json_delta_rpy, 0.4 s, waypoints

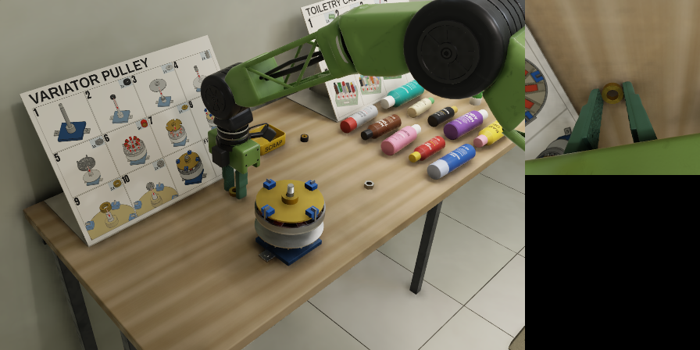R 1096 -44 800, 0 0 -100, -99 16 0, 29. Base. Camera 486 640 1495, 50 -64 -58, -79 -62 0

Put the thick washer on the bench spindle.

{"arm": {"position": {"x": -0.3, "y": 0.4, "z": 5.4}, "grip": 0.16}, "base": {"forward": -0.1, "left": 0.0, "turn_left": 0.0}}
